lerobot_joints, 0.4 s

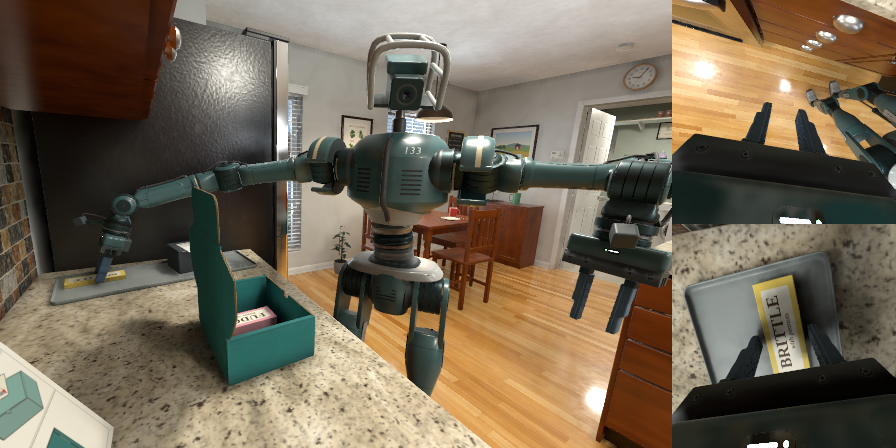R joints 66 71 -84 39 102 -53 -9, 453 -729 937, 32 -16 -93, -45 -89 1, 65. L joints 61 90 -61 115 93 -82 -7, 370 403 1049, 9 -12 -99, -54 -84 5, 34. Torso joints 484. Base. Camera 928 211 1266, -90 -40 -19, -41 91 3
{"right_j1.pos": 66.3, "right_j2.pos": 71.4, "right_j3.pos": -84.5, "right_j4.pos": 39.0, "right_j5.pos": 101.6, "right_j6.pos": -52.8, "right_j7.pos": -8.7, "right_grip.pos": 59, "left_j1.pos": 60.8, "left_j2.pos": 89.7, "left_j3.pos": -61.5, "left_j4.pos": 115.4, "left_j5.pos": 93.2, "left_j6.pos": -81.6, "left_j7.pos": -7.0, "left_grip.pos": 31, "t1.pos": 484.0, "forward.pos": 0.0, "left.pos": 0.0, "turn_left.pos": 0.0}

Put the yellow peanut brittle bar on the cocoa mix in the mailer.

{"right_j1.pos": 66.3, "right_j2.pos": 71.6, "right_j3.pos": -84.5, "right_j4.pos": 39.3, "right_j5.pos": 101.5, "right_j6.pos": -52.8, "right_j7.pos": -8.5, "right_grip.pos": 55, "left_j1.pos": 60.8, "left_j2.pos": 89.8, "left_j3.pos": -61.5, "left_j4.pos": 115.4, "left_j5.pos": 93.2, "left_j6.pos": -81.6, "left_j7.pos": -7.0, "left_grip.pos": 31, "t1.pos": 484.0, "forward.pos": 0.1, "left.pos": 0.1, "turn_left.pos": 0.0}
